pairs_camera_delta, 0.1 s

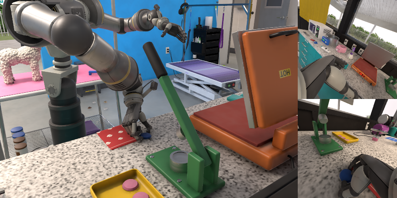R -10 122 780, 47 88 9, -45 32 -83, 22, tips 14 15 91, 14 62 92, 5 37 63, -8 34 56, -17 33 50. L 112 -283 1106, -9 74 -66, -100 -9 4, 81, tips 13 10 103, 18 -89 104, 3 -90 105, -11 -90 102, -24 -88 86. Camera 390, -2 -93 -36

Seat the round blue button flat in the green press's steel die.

R: position x=+0 y=-1 z=-1 grip=-3 thumb thumb_x=-1 thumb_y=+3 thumb_z=-1 index index_x=+0 index_y=-5 index_z=-2 middle middle_x=+0 middle_y=+0 middle_z=-2 ring ring_x=+0 ring_y=+0 ring_z=-2 little little_x=+0 little_y=+0 little_z=-1 | L: position x=+0 y=+0 z=+0
